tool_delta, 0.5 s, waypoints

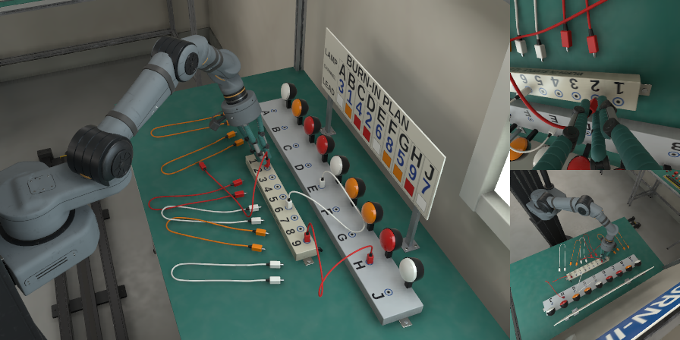R 6 1078 1213, 35 92 -20, -80 40 45, 17. Base. Camera 1945, -1 68 73, 100 2 0

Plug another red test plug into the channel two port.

R500505512500500500491
